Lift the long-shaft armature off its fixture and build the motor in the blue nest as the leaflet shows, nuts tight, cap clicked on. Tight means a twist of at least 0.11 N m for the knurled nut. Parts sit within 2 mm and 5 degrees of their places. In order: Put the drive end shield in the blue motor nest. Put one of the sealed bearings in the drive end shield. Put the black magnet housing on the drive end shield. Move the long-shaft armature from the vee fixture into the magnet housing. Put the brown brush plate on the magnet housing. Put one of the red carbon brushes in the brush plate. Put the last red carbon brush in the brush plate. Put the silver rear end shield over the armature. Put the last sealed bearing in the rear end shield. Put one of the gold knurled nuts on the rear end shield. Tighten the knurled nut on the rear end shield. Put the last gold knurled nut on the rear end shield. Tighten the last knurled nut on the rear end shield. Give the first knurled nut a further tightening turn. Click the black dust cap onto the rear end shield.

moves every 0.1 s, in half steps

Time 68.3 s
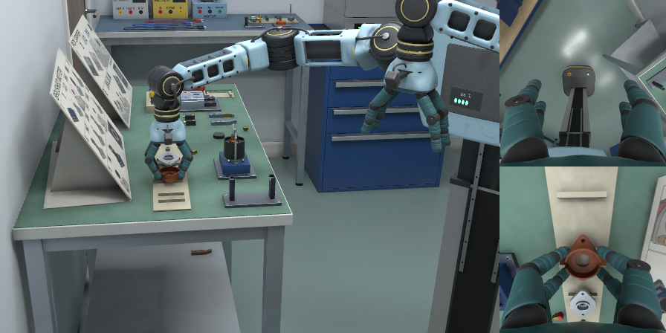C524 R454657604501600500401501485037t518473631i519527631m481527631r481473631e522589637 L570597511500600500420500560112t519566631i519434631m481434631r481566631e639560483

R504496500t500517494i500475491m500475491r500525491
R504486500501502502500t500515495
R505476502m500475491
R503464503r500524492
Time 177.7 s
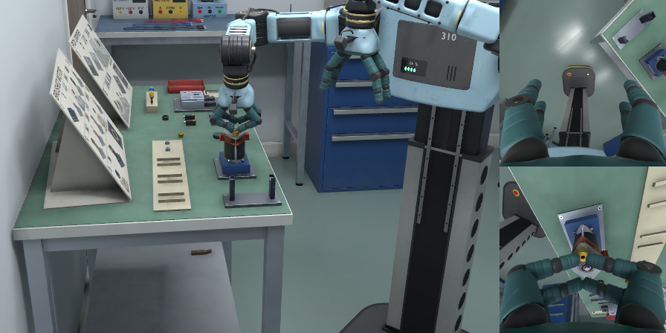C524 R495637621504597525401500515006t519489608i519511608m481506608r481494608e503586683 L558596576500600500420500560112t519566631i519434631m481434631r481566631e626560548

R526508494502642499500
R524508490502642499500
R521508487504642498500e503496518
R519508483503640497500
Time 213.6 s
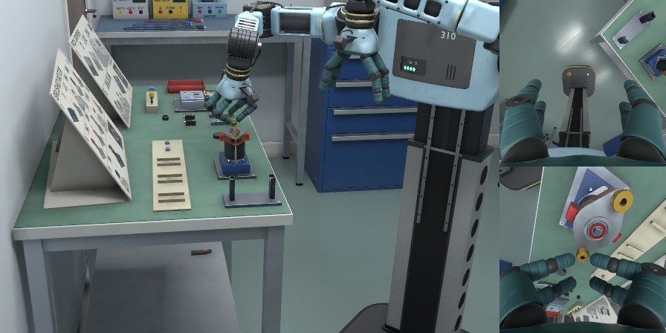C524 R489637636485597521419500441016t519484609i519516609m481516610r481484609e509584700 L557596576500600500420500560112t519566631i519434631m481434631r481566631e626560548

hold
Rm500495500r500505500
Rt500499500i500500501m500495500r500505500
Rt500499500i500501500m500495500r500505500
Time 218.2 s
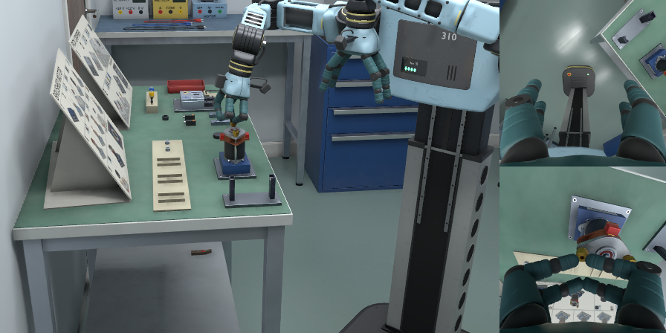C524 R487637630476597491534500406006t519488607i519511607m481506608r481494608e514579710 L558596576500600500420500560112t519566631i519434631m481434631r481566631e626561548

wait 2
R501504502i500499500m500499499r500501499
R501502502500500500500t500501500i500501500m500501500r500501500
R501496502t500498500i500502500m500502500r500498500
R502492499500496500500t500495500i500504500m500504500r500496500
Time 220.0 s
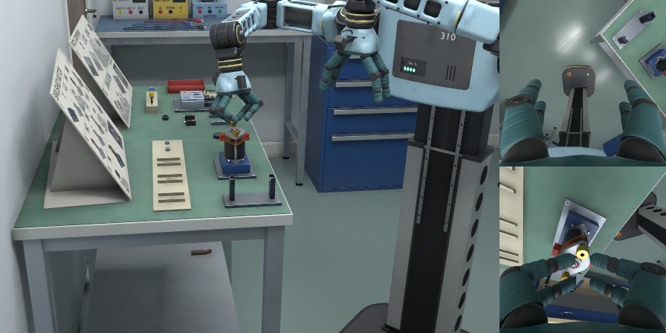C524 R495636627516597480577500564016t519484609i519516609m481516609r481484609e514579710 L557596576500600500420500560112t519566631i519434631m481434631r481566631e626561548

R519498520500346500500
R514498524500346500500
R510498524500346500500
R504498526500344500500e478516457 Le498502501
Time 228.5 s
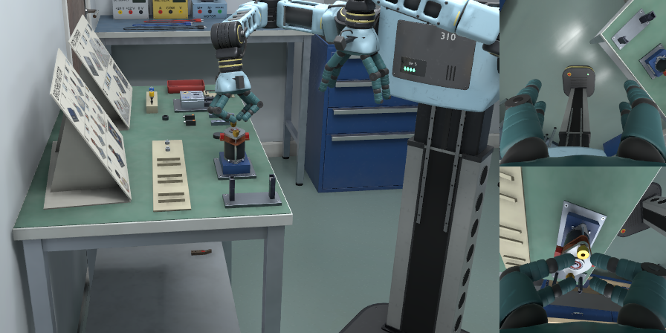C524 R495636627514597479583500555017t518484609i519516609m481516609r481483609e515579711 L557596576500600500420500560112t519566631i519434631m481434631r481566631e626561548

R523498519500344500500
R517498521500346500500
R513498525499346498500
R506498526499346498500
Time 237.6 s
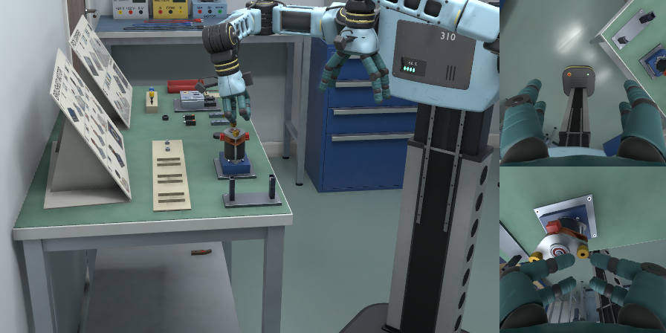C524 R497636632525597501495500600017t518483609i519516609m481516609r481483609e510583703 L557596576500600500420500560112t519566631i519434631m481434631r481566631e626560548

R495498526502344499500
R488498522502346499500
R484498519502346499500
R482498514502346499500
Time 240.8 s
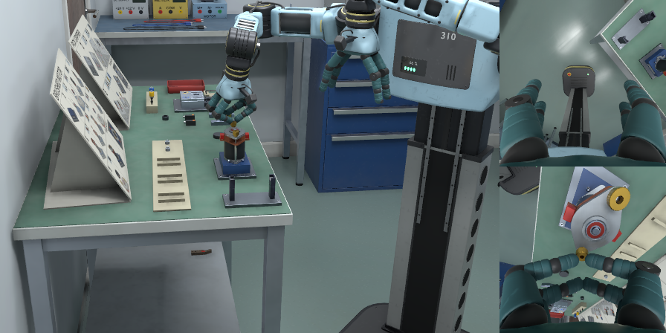C524 R489637636487597521415500448006t518488608i519511608m481506608r481494608e509584700 L558596576500600500420500560112t519566631i519434631m481434631r481566631e626560548

R516508508502590499500
R523508508502612499500
R526508505503626501500
R526508500503632501500
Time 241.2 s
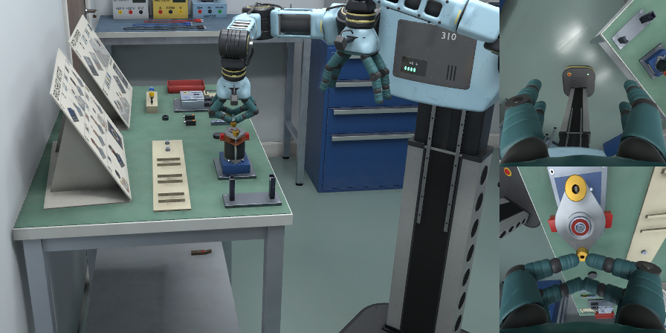C524 R492637637501597525400500503006t518489608i519511608m481506608r481494608e508585698 L558596576500600500420500560112t519566631i519434631m481434631r481566631e626560548

R526508496502634499500
R525508492502634499500
R523508488504634498500
R520508485504632498500
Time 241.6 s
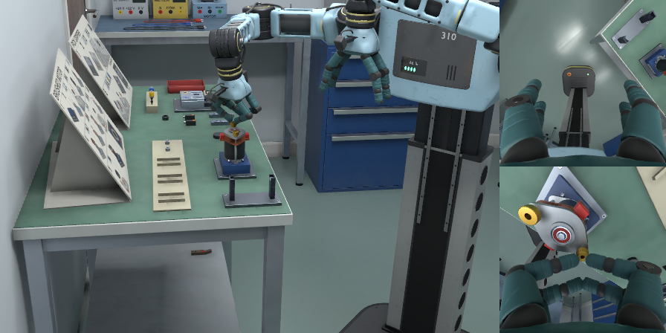C524 R496637636517597518426500568006t518489607i519511607m481506608r481494608e508585699 L558596576500600500420500560112t519566631i519434631m481434631r481566631e626560548

R518508482503632497500
R515508479501634497500
R511508478501634497500
R506508478501634497500
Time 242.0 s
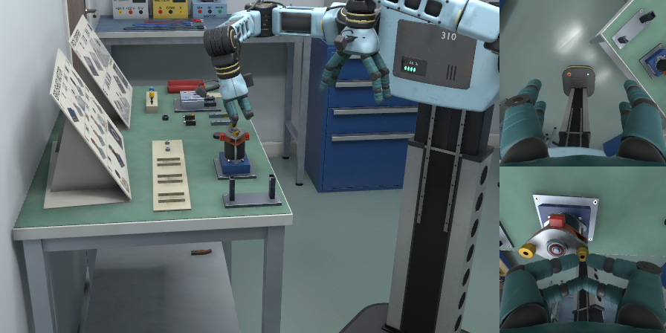C524 R497637632525597503488500599006t518489607i519511607m481506608r481494608e509584702 L558596576500600500420500560112t519566631i519434631m481434631r481566631e626560548

R503508475501634497500
R497508477499634498500
R493508479498634496500
R490508480498634496500
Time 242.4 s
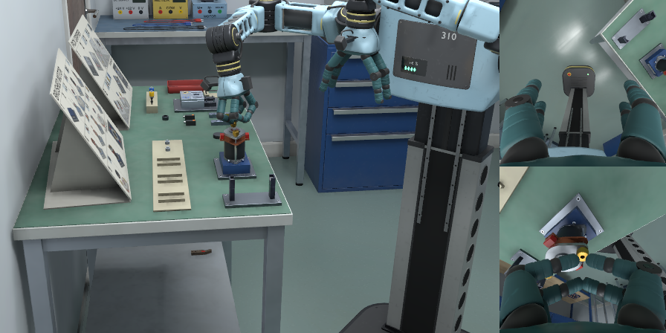C524 R497637629520597486556500583006t518489607i519511607m481506608r481494608e512581707 L558596576500600500420500560112t519566631i519434631m481434631r481566631e626560548

R486508482498634496500e516488528
R483508485498634496500e515492526
R482508488497634499500e514494523
R480508493497634499500e512494519
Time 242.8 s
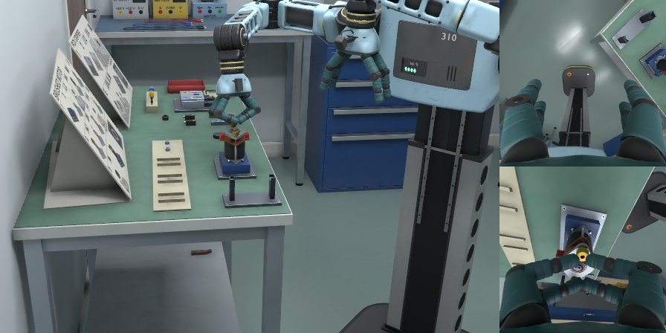C524 R493637626506597476596500526006t518489607i519511607m481506608r481494608e515579711 L558596576500600500420500560112t519566631i519434631m481434631r481566631e626560549

R479508496497634499500e510496513
R478508500497632499500
R478508505497632499500
R480508508497634499500
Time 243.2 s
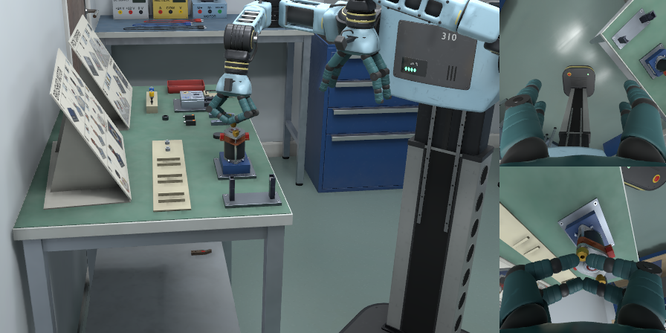C524 R490637627489597478591500458006t518489607i519511607m481506608r481494608e516578712 L558596576500600500420500560112t519566631i519434631m481434631r481566631e626560548

R484508513498634501500
R486508514498624501500
R491508515499606503500
R494508511499578503500
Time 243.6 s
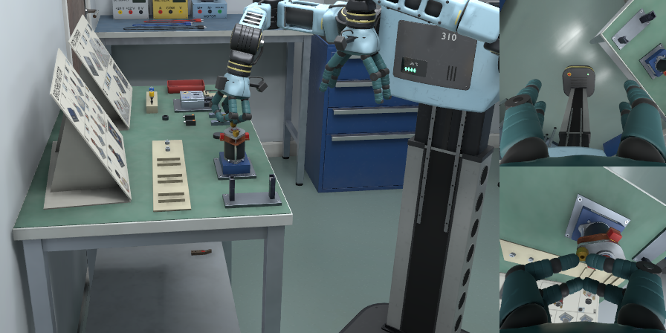C524 R487637629478597488548500412006t518489607i519511607m481506608r481494608e514579711 L558596576500600500420500560112t519566631i519434631m481434631r481566631e626560549

R497508508499548503500
hold
hold
hold
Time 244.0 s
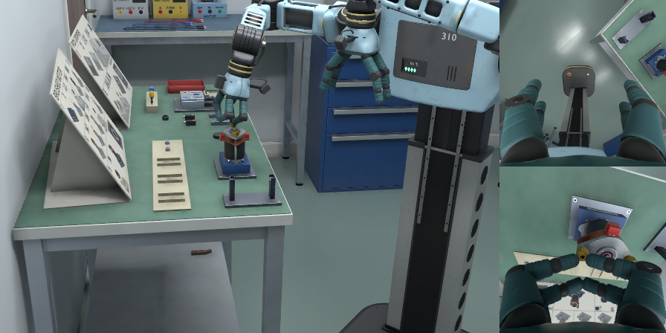C524 R487637630476597491534500406006t518489607i519511607m481506608r481494608e514580710 L558596576500600500420500560112t519566631i519434631m481434631r481566631e626560549

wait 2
R500504500t500501500i500498500m500499499r500501499
R500502500t500501500i500501500m500499500r500499500
R500498500t500498500i500502500m500502500r500498500
R502492499498496501500t500495500i500504500m500505500r500496500
R503490497498476501500i500505501r500496500
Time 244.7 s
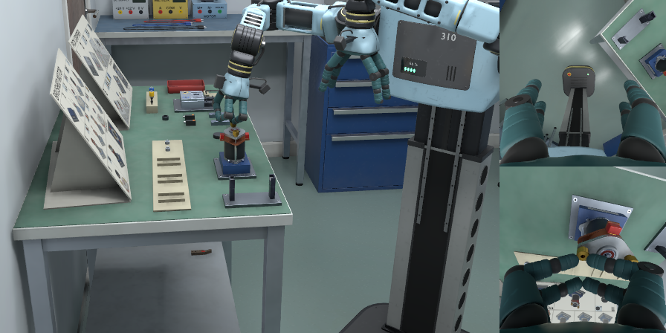C524 R486637630476597491534500406009t518487607i519513607m481508608r481491608e514580710 L557596576500600500420500560112t519566631i519434631m481434631r481566631e626560549

R508488492498448501500t500498500i500503500m500506500r500494500
R512492488500412500500t500499501i500501501m500506501r500494501
R517494484500382500500i500501501m500505501
R520498485500362500500
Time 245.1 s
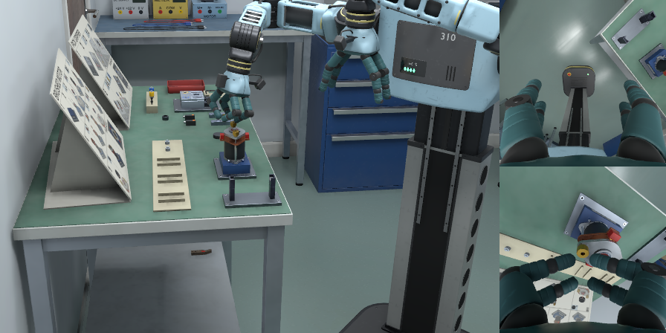C524 R488636628481597483566500425015t518484608i519516608m481514608r481485609e515578712 L558596576500600500420500560112t519566631i519434631m481434631r481566631e626560548

R523498488498352501500r500498500
R525498492498348501500t500500501
R529498497498346501500
R529498501498346501500m500501500
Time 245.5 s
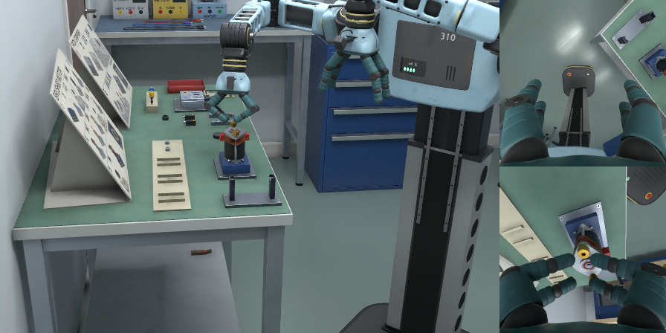C524 R491636626499597475600500495016t518484609i519516608m481516609r481484609e516578713 L557596576500600500420500560112t519566631i519434631m481434631r481566631e626560548

R529498507498346501500
R527498513497346499500
R524498516497346499500
R519498520498346501500
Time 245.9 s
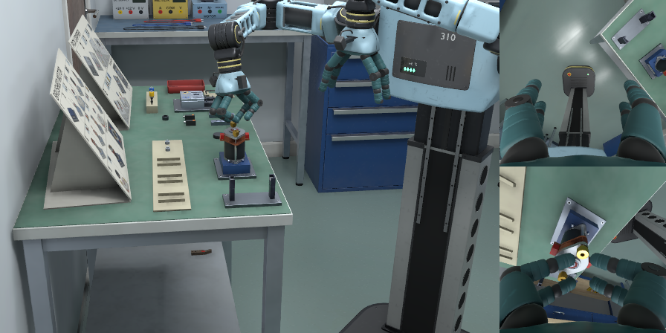C524 R496636628518597482572500570016t518484609i519516608m481517609r481483609e514580709 L557596576500600500420500560112t519566631i519434631m481434631r481566631e626560548

R515498522498346501500
R511498526500346500500e474520459
R506498526500346500500e476516458
R500498526500346500500e477512460
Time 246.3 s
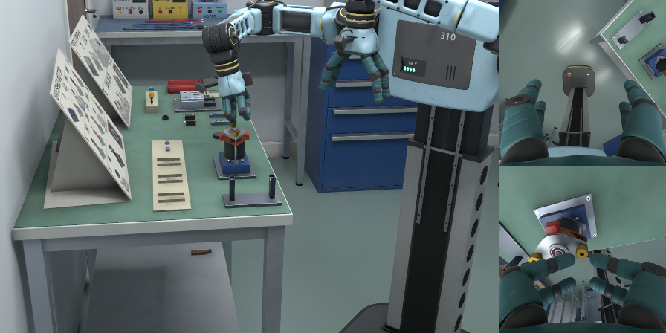C524 R497636632526597500497500600016t518484609i519516608m481517609r481483609e510583704 L557596576500600500420500560112t519566631i519434631m481434631r481566631e626560548

R495500524502346499500e481510465
R489498522503346501500
R486498519501346502500
R483498516500346500500
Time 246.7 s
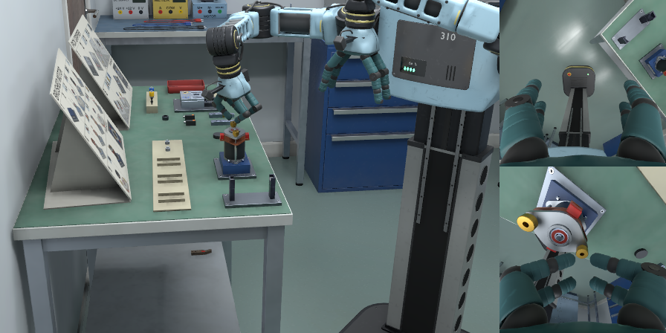C524 R495636636517597519425500566016t518484609i519516608m481517609r481483609e508584699 L557596576500600500420500560112t519566631i519434631m481434631r481566631e626560548

R480498510500346500500
R478498505502346499500
R477498501503346501500
R478500494501346502500
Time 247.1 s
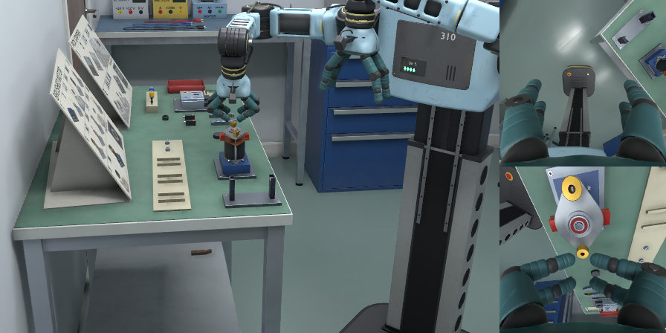C524 R491636637498597525401500489016t518484609i519516608m481517609r481483609e508584698 L557596576500600500420500560112t519566631i519434631m481434631r481566631e626560548

R481502491501350502500
R486504488501368502500
R491504489501392502500
R494504492500430500500
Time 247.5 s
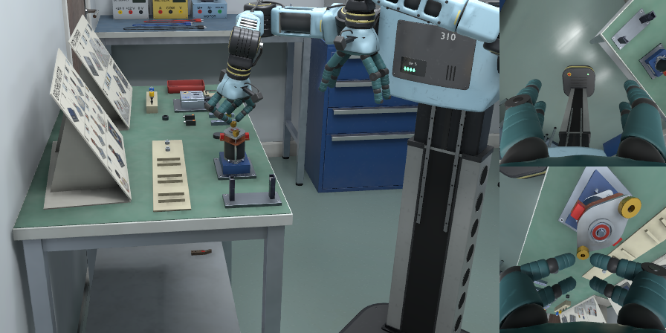C524 R488637635480597517433500425016t518484609i519516608m481517609r481483609e509583702 L557596576500600500420500560112t519566631i519434631m481434631r481566631e626560548

R498502494500462500500
R501500497500484500500
hold
hold
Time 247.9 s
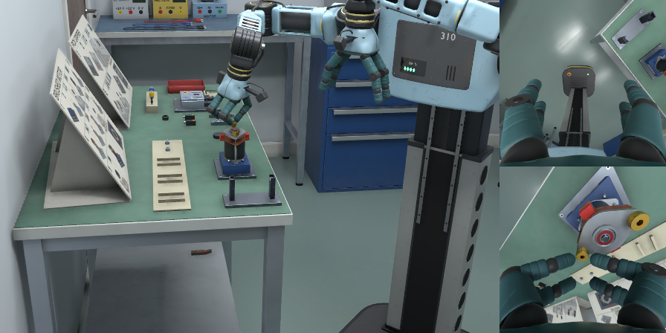C524 R487637634478597514447500415016t518484609i519516608m481517609r481483609e510583703 L557596576500600500420500560112t519566631i519434631m481434631r481566631e626560548

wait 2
Rt500505500i500496501m500495500r500505500
hold
Rt500505500i500495500r500505500
Rt500500499i500495500m500495500r500505500
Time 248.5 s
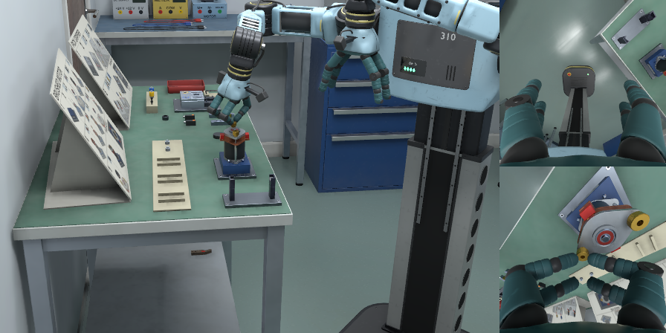C524 R487637635478597514447500415009t518488610i519513609m481513609r481488609e510583703 L557596576500600500420500560112t519566631i519434631m481434631r481566631e626560548

Ri500500499m500495500r500505500
Rm500495500r500505500
Rm500495500r500505500
Ri500499500m500499500r500501500
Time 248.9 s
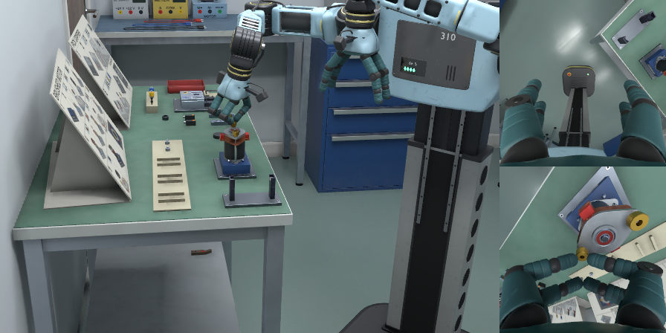C524 R487637634478597514447500415010t518487608i519513609m481507609r481493609e510583703 L557596576500600500420500560112t519566631i519434631m481434631r481566631e626560548

Rt500502499i500495498m500497498r500503498
Rt500503499m500497497r500503497
R503500501
R503504501
R503506503
R502508504
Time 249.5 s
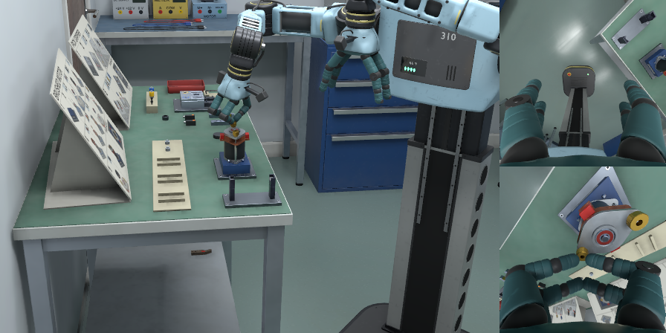C524 R487637634478597513447500415006t518489608i519511608m481506608r481494608e510583703 L558596576500600500420500560112t519566631i519434631m481434631r481566631e626560548

R502508504500508500500
R504508505500524500500i500496499
R508508508502548499500
R511508511502574499500
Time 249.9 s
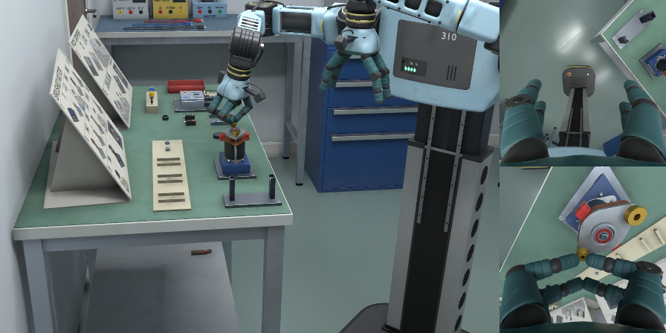C524 R488637635481597516435500424006t518489607i519511608m481506608r481494608e510583702 L558596576500600500420500560112t519566631i519434631m481434631r481566631e626560548

R514508514503594501500
R518508512503606501500
R520506511503610501500
R521506509503612501500
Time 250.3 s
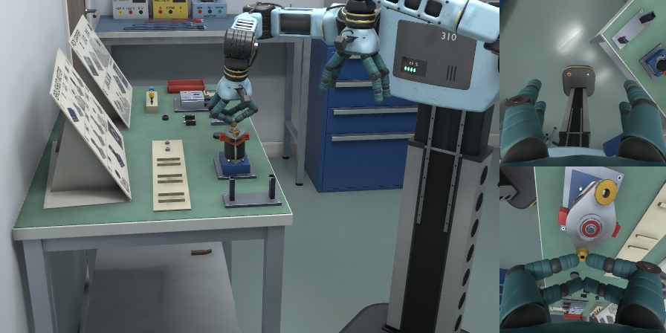C524 R490637637492597524405500469006t518489607i519511607m481506608r481494608e508584699 L558597576500600500420500560112t519566631i519434631m481434631r481566631e626560548

R522506506503614501500
R523506503503614501500
R523506499502614499500
R523506497502612499500
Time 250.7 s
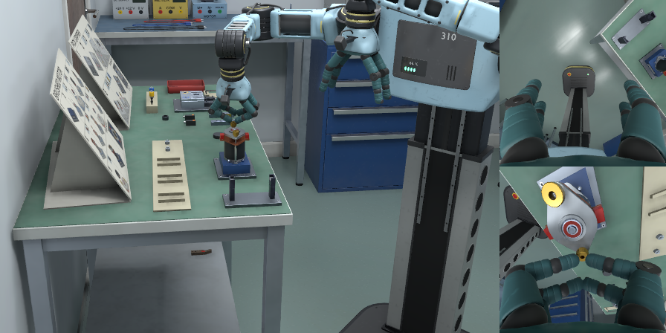C524 R494637637507597524404500528006t518489607i519511607m481506608r481494608e508585698 L558596576500600500420500560112t519566631i519434631m481434631r481566631e626560548

R521506493502612499500
R520506492502612499500
R519506488502614499500
R516506487501614497500
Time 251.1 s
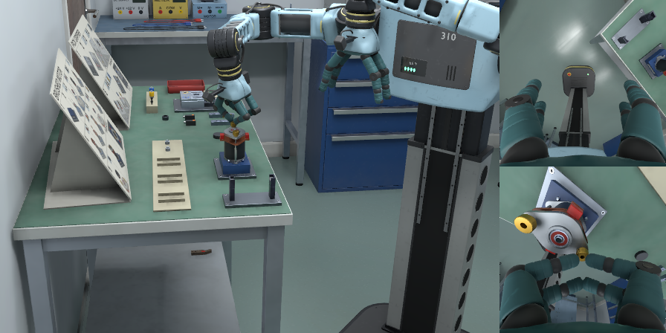C524 R496637635519597516437500577006t518489607i519511607m481506608r481494608e508585699 L558596576500600500420500560112t519566631i519434631m481434631r481566631e626560548

R515506483501614497500
R512506482501614497500
R508506482501614497500
R505506481501612497500
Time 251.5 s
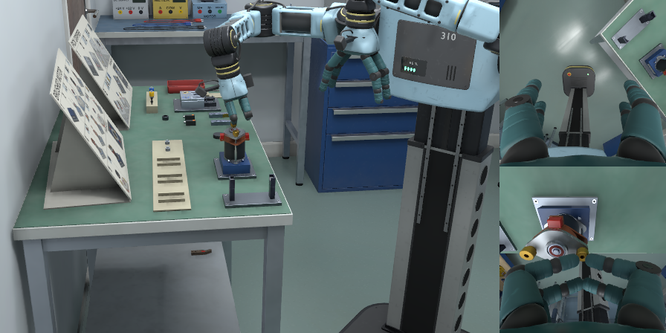C524 R497637632525597502492500600006t518489607i519511607m481506608r481494608e510583702 L558596576500600500420500560112t519566631i519434631m481434631r481566631e626560548

R501506482501606497500
R500506485501592497500
R499506487499578498500
R499506487499570498500
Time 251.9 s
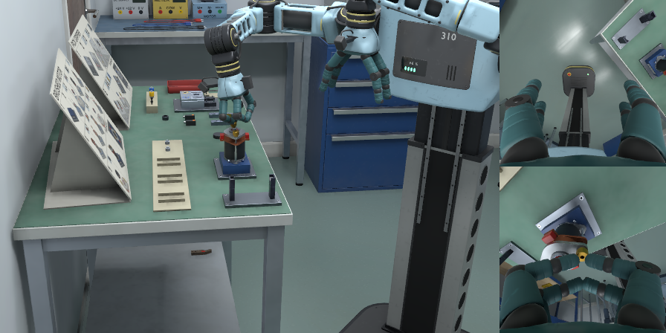C524 R497637630523597490539500592005t518489607i519510607m481506608r481494608e511582706 L558596576500600500420500560112t519566631i519434631m481434631r481566631e626560548

R497506488499566498500
R497506488499566498500
R496506491499556498500
R498506494499538498500
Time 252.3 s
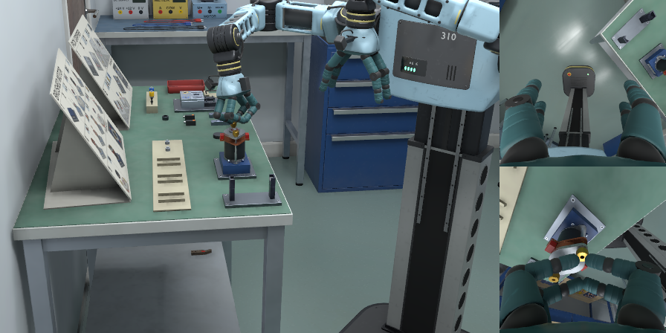C524 R496637628519597483567500575005t518489607i519510607m481506608r481494608e513580708 L558596576500600500420500560112t519566631i519434631m481434631r481566631e626560548

R500506496499522498500
hold
hold
hold
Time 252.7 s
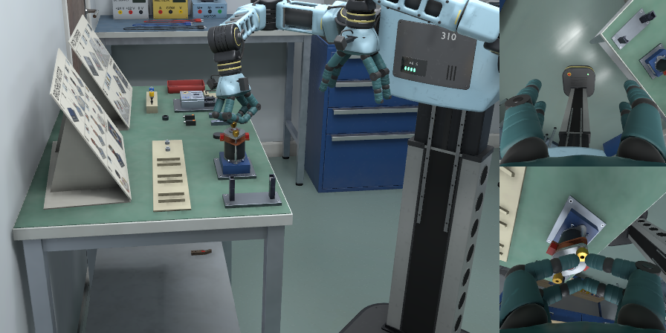C524 R496637628518597482571500570005t518489607i519510607m481506608r481494608e513580709 L558596576500600500420500560112t519566631i519434631m481434631r481566631e626560548

hold
R501506497499514498500
R498506496497526499500
R498506496497526499500i500498500
hold
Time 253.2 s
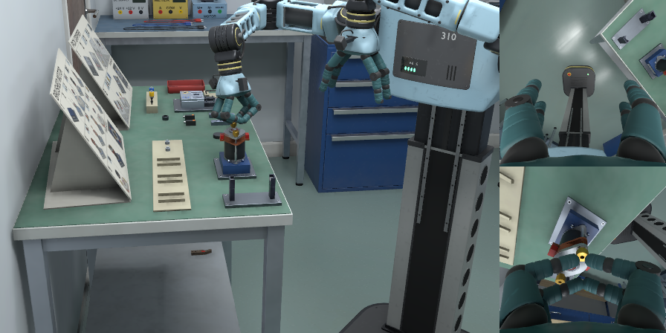C524 R496637627516597480577500563005t518489607i519510607m481506608r481494608e514579710 L558596576500600500420500560112t519566631i519434631m481434631r481566631e626560548

hold
hold
hold
hold
R501506497500516500500
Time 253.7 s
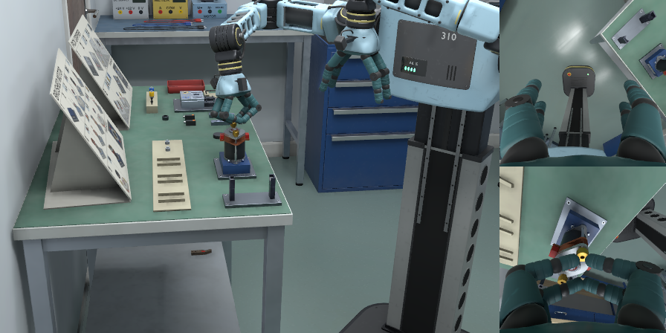C524 R495637627515597479580500561005t518489607i519511607m481506608r481494608e514579710 L558596576500600500420500560112t519566631i519434631m481434631r481566631e626560548

R498506494500534500500
R495506493499550498500
R493506494499558498500
R491506495499562498500
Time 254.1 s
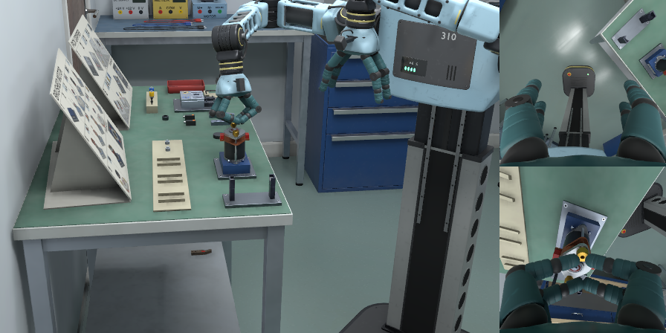C524 R494637627511597477590500543006t518489607i519511607m481506608r481494608e515578711 L558596576500600500420500560112t519566631i519434631m481434631r481566631e626560548

R491506495499562498500
R492506497499560498500
R493506499497554499500
R496506500498540501500
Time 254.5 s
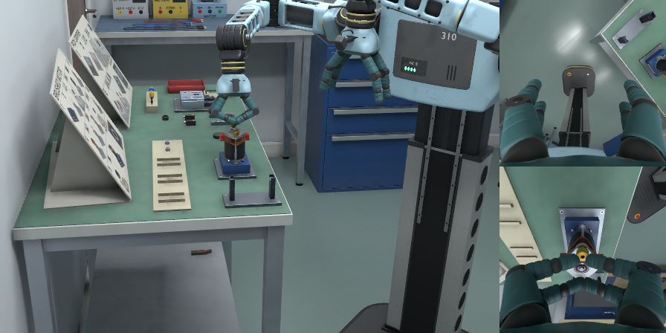C524 R493637626503597475599500513006t518489607i519511607m481506608r481494608e516577712 L558596576500600500420500560112t519566631i519434631m481434631r481566631e626560548

R497506499
hold
hold
hold
